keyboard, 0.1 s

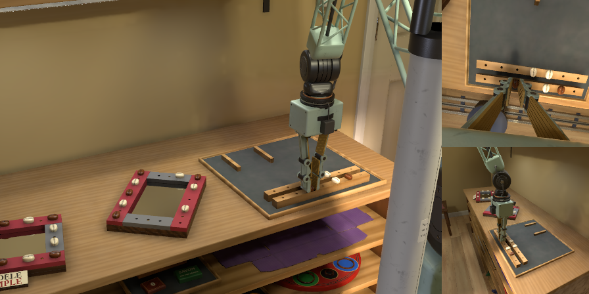R 257 845 1548, 0 100 0, 86 0 50, 17. Camera 1681, 0 43 90, 100 -1 0

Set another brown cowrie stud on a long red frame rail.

> r4 x5
